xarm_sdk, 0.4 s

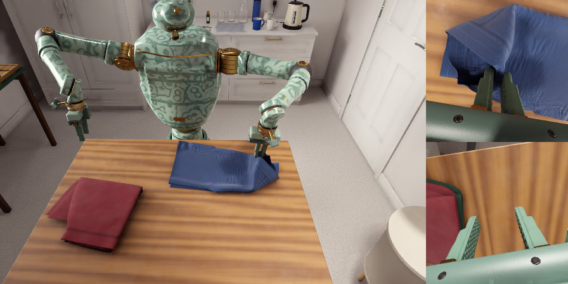R 426 -347 154, 14 0 -99, -97 -20 -14, 51. L 451 383 130, 0 -11 -99, 3 -99 11, 11. Base. Camera 1266 279 866, -76 -7 -64, -10 100 0
right.set_servo_cartesian([425.6, -347.2, 153.9, -172.1, -1.7, -78.9])
right.set_gripper_position(391)
left.set_servo_cartesian([451.2, 382.9, 130.4, 173.9, 0.0, 1.9])
left.set_gripper_position(89)
base.move(0.0, 0.0, 0.0)

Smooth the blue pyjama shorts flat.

right.set_servo_cartesian([425.7, -347.3, 153.8, -172.1, -1.7, -78.9])
left.set_servo_cartesian([451.2, 366.4, 143.8, 175.9, 0.1, 1.6])
left.set_gripper_position(58)
base.move(0.0, -0.1, 0.0)
